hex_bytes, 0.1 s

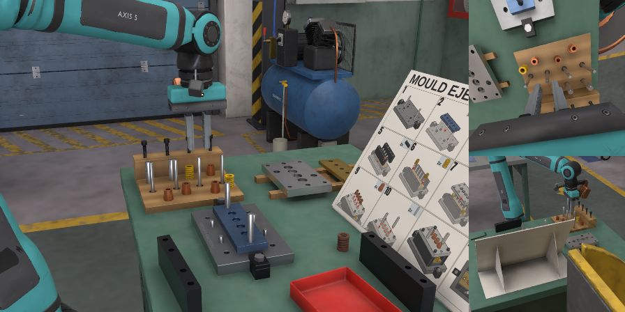R -76 322 983, 0 100 0, -96 0 -29, 21. Camera 431, 0 34 94, 100 1 0

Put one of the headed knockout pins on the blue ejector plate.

8028078008008117FECF1
